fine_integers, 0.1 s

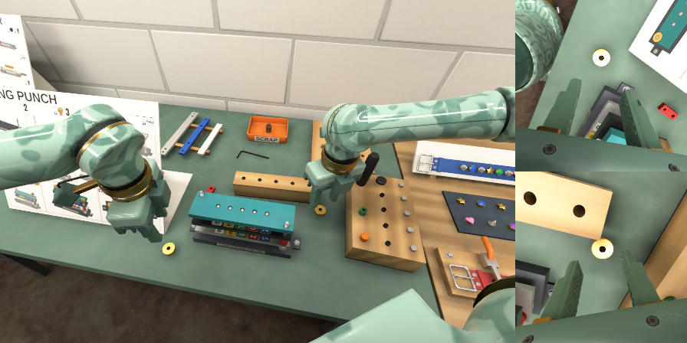R 375 -296 62, 0 1 -100, -4 -100 -1, 42. L 413 61 120, 1 -1 -100, 95 -31 1, 42. Base. Head -22 49. Camera 133 -29 526, 61 -25 -75, -38 -93 0
37466,-29584,6191,-31291,704,58,4160,41286,6079,12036,25370,18322,63,4192,0,0,0,-3871,8474

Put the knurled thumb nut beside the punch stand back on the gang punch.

37488,-29622,6167,-31296,705,67,4160,41397,6863,7797,25315,18513,64,4139,-3,-3,0,-3898,8472
